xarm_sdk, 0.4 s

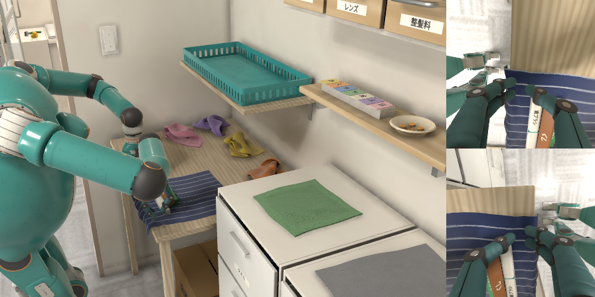R 360 -118 44, 1 -1 -100, -100 0 -1, 15, tips 0 -17 145, 12 15 147, -12 14 146. L 354 123 44, -1 0 -100, 100 1 -1, 15, tips 0 17 145, 12 -15 146, -12 -15 147. Base. Camera 87 -1371 868, 34 84 -43, 92 -39 -3
right.set_servo_cartesian([359.5, -117.9, 44.2, -179.7, -0.7, -89.9])
right.set_gripper_position(98)
right.move_thumb(0.0, -17.3, 145.5)
right.move_index(11.5, 14.6, 146.8)
right.move_middle(-11.5, 14.2, 146.4)
left.set_servo_cartesian([354.4, 123.4, 44.1, -179.5, -0.1, 90.8])
left.set_gripper_position(101)
left.move_thumb(0.0, 16.7, 145.2)
left.move_index(11.5, -15.2, 146.4)
left.move_middle(-11.5, -15.5, 146.7)
base.move(0.0, 0.0, 0.0)

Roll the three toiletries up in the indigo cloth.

right.set_servo_cartesian([359.3, -118.0, 43.7, -179.9, -0.7, -89.9])
right.set_gripper_position(133)
right.move_thumb(0.0, -19.1, 145.6)
right.move_index(11.5, 18.3, 147.2)
right.move_middle(-11.5, 17.6, 146.9)
left.set_servo_cartesian([354.6, 123.0, 44.0, -179.3, -0.1, 90.8])
left.set_gripper_position(135)
left.move_thumb(0.0, 19.1, 145.3)
left.move_index(11.5, -17.9, 146.6)
left.move_middle(-11.5, -18.4, 146.9)
base.move(0.0, 0.2, 0.0)
